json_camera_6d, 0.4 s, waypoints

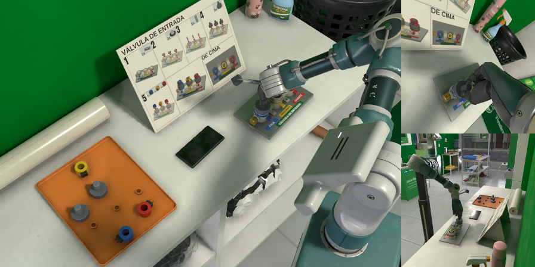R 196 -105 1462, 0 60 80, 12 -79 60, 8, tips 16 30 124, 15 62 125, 7 44 72, -10 42 64, -22 41 57. Base. Camera 2127, 1 -58 -81
{"arm": {"position": [0.196, -0.105, 1.462], "rotation": [-0.993, -0.094, 0.072, 0.119, -0.793, 0.597], "gripper": 0.008, "thumb": [0.016, 0.030, 0.124], "index": [0.015, 0.062, 0.125], "middle": [0.007, 0.044, 0.072], "ring": [-0.010, 0.042, 0.064], "little": [-0.022, 0.041, 0.057]}, "base": [0.000, 0.000, 0.000]}

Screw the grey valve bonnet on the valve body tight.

{"arm": {"position": [0.196, -0.105, 1.461], "rotation": [-0.993, -0.095, 0.073, 0.119, -0.792, 0.598], "gripper": 0.007, "thumb": [0.003, 0.032, 0.125], "index": [0.029, 0.061, 0.125], "middle": [0.007, 0.044, 0.072], "ring": [-0.010, 0.041, 0.064], "little": [-0.022, 0.041, 0.056]}, "base": [0.000, 0.000, 0.001]}
